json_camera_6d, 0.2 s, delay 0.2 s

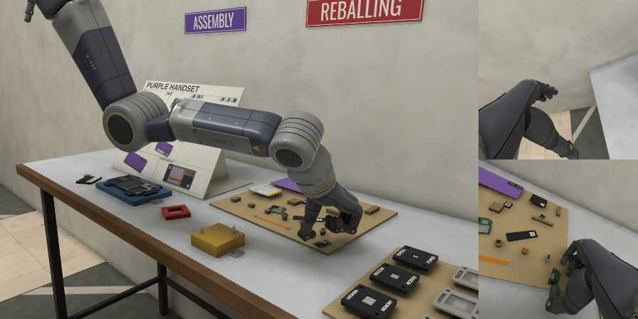R 153 142 705, -10 91 39, 86 -12 49, 24, tips 16 20 107, 17 74 108, 6 44 74, -10 40 66, -21 39 60. L -607 -434 1194, -1 97 25, -40 22 -89, 96, tips 15 12 123, 21 -106 124, 4 -106 125, -13 -107 122, -28 -104 102. Base. Camera 335, 1 -97 -25
{"right": {"position": [0.153, 0.142, 0.705], "rotation": [-0.499, -0.389, 0.775, 0.861, -0.120, 0.494], "gripper": 0.024, "thumb": [0.016, 0.020, 0.107], "index": [0.017, 0.074, 0.108], "middle": [0.006, 0.044, 0.074], "ring": [-0.010, 0.040, 0.066], "little": [-0.021, 0.039, 0.060]}, "left": {"position": [-0.607, -0.434, 1.194], "rotation": [0.917, 0.110, -0.384, -0.399, 0.224, -0.889], "gripper": 0.096, "thumb": [0.015, 0.012, 0.123], "index": [0.021, -0.106, 0.124], "middle": [0.004, -0.106, 0.125], "ring": [-0.013, -0.107, 0.122], "little": [-0.028, -0.104, 0.102]}, "base": [0.000, 0.000, 0.000]}

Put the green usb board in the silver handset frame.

{"right": {"position": [0.154, 0.160, 0.709], "rotation": [-0.501, -0.387, 0.774, 0.860, -0.121, 0.496], "gripper": 0.024, "thumb": [0.017, 0.020, 0.106], "index": [0.017, 0.074, 0.107], "middle": [0.006, 0.044, 0.074], "ring": [-0.010, 0.040, 0.067], "little": [-0.021, 0.039, 0.060]}, "left": {"position": [-0.607, -0.434, 1.194], "rotation": [0.917, 0.109, -0.384, -0.399, 0.225, -0.889], "gripper": 0.096, "thumb": [0.015, 0.012, 0.123], "index": [0.021, -0.106, 0.124], "middle": [0.004, -0.106, 0.125], "ring": [-0.013, -0.107, 0.122], "little": [-0.028, -0.104, 0.102]}, "base": [0.000, 0.000, 0.000]}
